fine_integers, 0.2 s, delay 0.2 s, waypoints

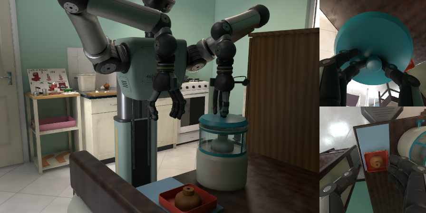R 406 -147 1053, 0 0 -100, 0 100 0, 60, tips 0 -40 145, 23 40 146, 0 38 147, -23 40 146. L 424 106 1040, 0 0 -100, 83 -56 0, 25, tips 0 25 145, 23 -36 147, 0 -18 146, -23 -36 147. Base. Camera 1180 -646 1252, -84 52 -18, 52 85 0
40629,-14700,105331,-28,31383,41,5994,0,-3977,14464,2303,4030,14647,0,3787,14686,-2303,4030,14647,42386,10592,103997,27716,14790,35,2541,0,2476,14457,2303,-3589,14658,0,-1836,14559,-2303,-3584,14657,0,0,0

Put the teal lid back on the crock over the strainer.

40583,-14696,105384,-7,31422,-16,5989,0,-4020,14515,2303,4063,14649,0,3812,14686,-2303,4063,14649,42386,10592,103797,27693,14767,32,1073,0,1772,14240,2303,-3553,14669,0,-1000,14272,-2303,-3534,14674,58,64,-3
